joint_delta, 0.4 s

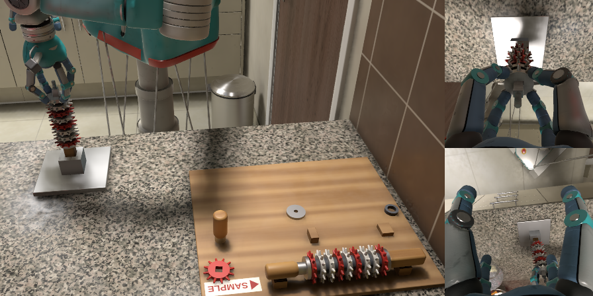R joints 100 13 -52 86 97 -110 5, 349 60 1178, 0 0 -100, 0 100 0, 126, tips 0 -73 123, 72 0 123, 0 72 123, -72 0 123. L joints 83 66 -66 103 -79 95 61, 449 271 1096, -2 0 -100, 99 10 -2, 37, tips 0 25 124, 25 0 124, 0 -25 124, -25 0 123. Torso joints 499. Base. Camera 801 1115 1568, -57 -57 -59, -70 71 0

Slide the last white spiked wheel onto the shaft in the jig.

L498500500499502499499514t500508500i507500500m500493500r493500500 B500500500
